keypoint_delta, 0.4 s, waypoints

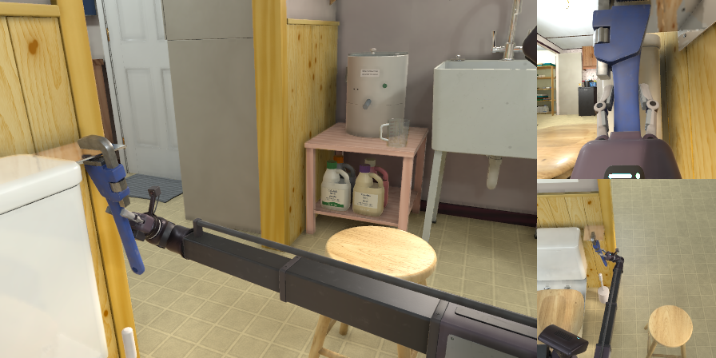R -363 376 892, -33 -65 -68, -90 0 44, 34. Camera 1120, -1 32 95, 100 3 0

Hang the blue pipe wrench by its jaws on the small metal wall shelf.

R501501508466507510526507481
